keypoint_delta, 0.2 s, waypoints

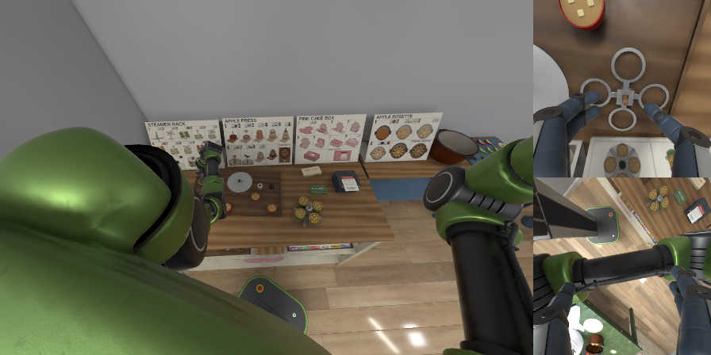R 301 205 17, 0 100 0, 54 0 84, 126, tips 0 -75 146, 12 74 147, -12 74 147. L -335 850 619, 0 100 -1, -100 0 2, 60, tips 0 39 146, 12 -38 146, -12 -38 147. Base. Head 33 54. Camera 1706, 0 81 59, 100 0 0

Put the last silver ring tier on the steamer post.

R500500500500500500500500500 L500502500496499499505499499t500500500i500500500m500500500 B500500500
